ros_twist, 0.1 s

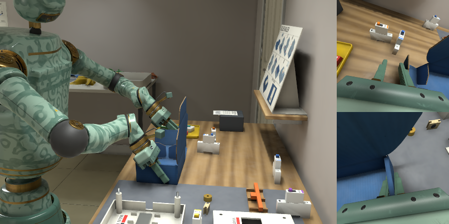R 542 -101 22, 60 -3 -80, -4 -100 1, 9. L 556 222 73, 75 -7 -65, -4 -100 6, 32. Base. Camera 679 -1213 533, -11 96 -25, 99 12 1

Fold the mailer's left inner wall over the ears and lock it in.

right_twist: {linear: {x: 0.000, y: 0.000, z: 0.000}, angular: {x: 0.00, y: 0.00, z: 0.00}}
right_gripper: {position: 0.006}
left_twist: {linear: {x: -0.003, y: -0.074, z: 0.052}, angular: {x: -0.67, y: 0.02, z: 0.04}}
left_gripper: {position: 0.053}
cmd_vel: {linear: {x: 0.000, y: 0.000}, angular: {z: 0.00}}
